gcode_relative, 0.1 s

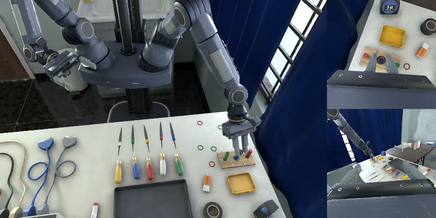R 388 -89 1080, 48 88 -7, 88 -48 -2, 110. L 553 499 875, 52 21 -83, 38 -93 0, 23. Camera 980 223 1616, -64 -2 -77, -4 100 0

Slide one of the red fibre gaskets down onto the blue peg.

T2 G91 G1 X0.0 Y0.3 Z-6.1 A0.0 B0.0 C0.0 S21.2
